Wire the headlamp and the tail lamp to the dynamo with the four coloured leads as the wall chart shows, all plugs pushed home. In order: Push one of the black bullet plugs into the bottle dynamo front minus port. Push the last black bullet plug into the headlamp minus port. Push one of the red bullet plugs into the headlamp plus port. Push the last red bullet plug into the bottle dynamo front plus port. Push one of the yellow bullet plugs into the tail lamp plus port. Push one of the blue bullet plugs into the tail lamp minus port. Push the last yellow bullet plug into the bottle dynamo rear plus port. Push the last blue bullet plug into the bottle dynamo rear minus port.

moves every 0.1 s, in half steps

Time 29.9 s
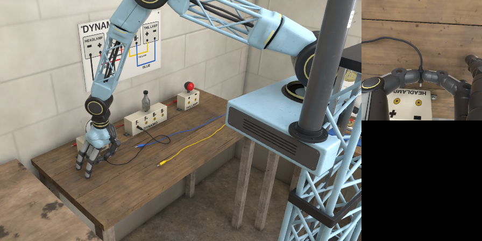C530 R427699519494599510432503427003t500484656i530595676m500510659r470595676e483528495

hold
R499500508506500497500
R492500515512500496500
R477500523508498497500
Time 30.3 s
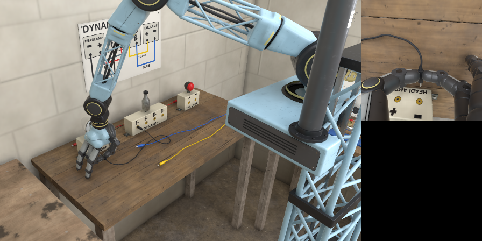C530 R426699521496599514432507427003t500484656i530595676m500510659r470595676e482530491

R466500533
R465500539
R468500529e495520509
R476500517e494516501
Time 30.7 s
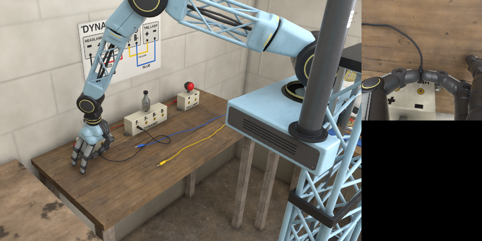C530 R420699527496599515433508427003t500484656i530595676m500510659r470595676e481534494

R485500512e498508502
R490496513502500502500e501502506
R491494511e501502506
R491496509
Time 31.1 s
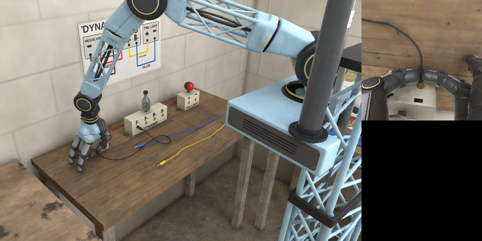C530 R416699530496599515433509427003t500484657i530595676m500510659r470595676e480536495

R487496512
R484494514
R482496517
R480496519
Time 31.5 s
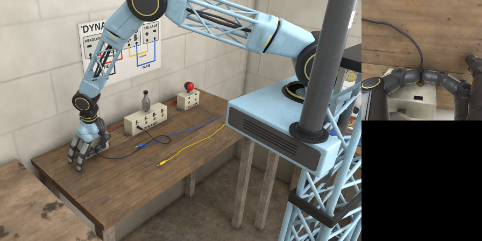C530 R415699531496599515433509427003t500484657i530595676m500510659r470595676e480537496

R480496519
R482496517
hold
R489498512
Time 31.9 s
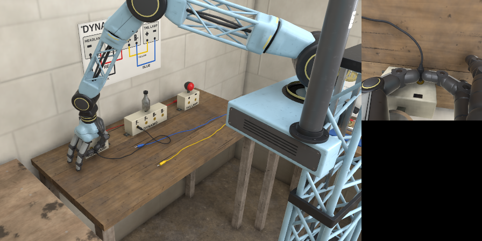C530 R414699531496599516433509427003t500484657i530595676m500510659r470595676e480537495

R495498507
hold
hold
R495498509
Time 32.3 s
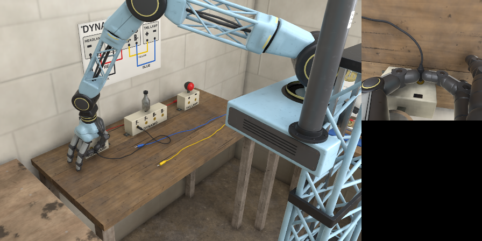C530 R414699531496599516433509427003t500484657i530595676m500510659r470595676e480537495

R495498509498502498500t500511493m500481488
R495498507t500503499m500495498
R497498504498500500500t500499500m500500501
Rm500501500
